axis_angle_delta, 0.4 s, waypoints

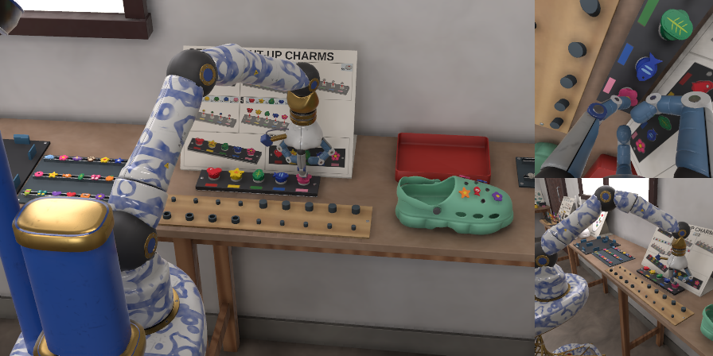R 560 -257 37, 0 1 -100, 100 -2 0, 11, tips 0 3 144, 16 9 108, -17 10 108. Base. Camera -1129 -495 1236, 80 15 -58, 16 -99 -4

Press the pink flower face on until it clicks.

position: 0.2 4.4 1.1; rotation: 0.28 0.94 0.21 0.2; gripper: 1.1; thumb: 0.0 -0.4 0.3; index: 0.0 0.0 0.0; middle: 0.0 0.0 0.0
base: 0.0 0.0 0.0
